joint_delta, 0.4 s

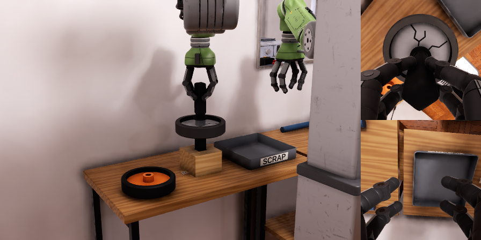R joints 33 -4 57 57 125 141 2, 456 -438 980, 0 0 -100, 0 100 0, 53, tips 18 -35 146, 18 34 146, -18 34 146, -18 -34 146. L joints -36 33 38 25 141 117 -143, 545 -135 981, 0 0 -100, -76 -65 0, 10, tips 18 12 147, 18 -14 147, -18 -14 147, -18 16 146. Torso joints 819. Base. Camera -495 673 1274, 79 -55 -27, -58 -82 -2

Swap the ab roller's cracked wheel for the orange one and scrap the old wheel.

R500500500500500500500501i500501500m500501500r500499500 L500502482525491516663499t500499500i500500500m500499500r500493500 B500500500
